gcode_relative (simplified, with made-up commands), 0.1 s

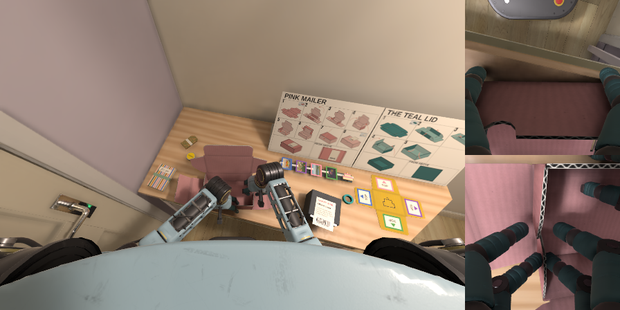R 358 -87 54, 8 15 -98, 1 99 15, 23, tips 19 -21 131, 19 18 130, -19 7 131, -19 -6 130. L 294 45 14, -2 0 -100, 1 100 0, 112, tips 19 65 131, 19 -65 131, -19 -67 131, -19 67 131. Base. Head 0 60. Camera 115 0 775, 50 0 -86, 0 -100 0

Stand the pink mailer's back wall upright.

T1 G91 G1 X0.0 Y0.0 Z0.0 A0.0 B0.0 C0.0 S23.8
T2 G91 G1 X0.0 Y0.0 Z0.0 A0.0 B0.0 C0.0 S111.4
T2 M100 (index) 0.0 -1.0 0.9
T2 M100 (middle) 0.0 0.9 0.9
